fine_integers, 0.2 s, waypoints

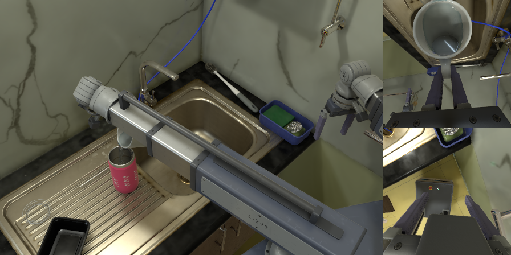R 456 -137 1022, 0 0 -100, 0 -100 0, 80. L 590 407 1078, 24 -60 -76, 93 37 0, 14. Camera -231 481 1921, 66 -17 -74, -23 -97 2
45623,-13706,102174,31399,0,-14,8000,59031,40724,107829,14119,20706,-5169,1388

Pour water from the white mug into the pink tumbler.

45596,-13762,102168,31407,0,-5,8000,58877,40956,108587,13896,20435,-5477,32
